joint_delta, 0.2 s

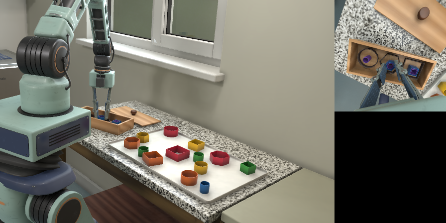R joints -13 44 8 102 -9 35 -1, 498 163 48, -1 0 -100, 46 -89 -1, 28. Torso joints 371. Base. Camera -702 -750 557, 85 43 -31, 47 -88 6

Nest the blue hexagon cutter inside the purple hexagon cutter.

R500504499500500495501495 B500500500
